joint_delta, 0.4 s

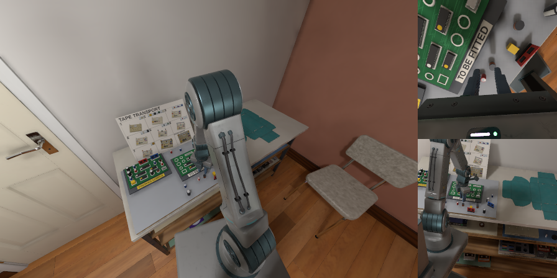R joints -18 25 -13 131 13 25 33, 431 43 69, 1 0 -100, -62 -79 0, 27. Torso joints 511. Base. Camera 2 127 727, 70 -20 -69, -27 -96 0

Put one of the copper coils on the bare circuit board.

R525493518521488483440500 B500500500
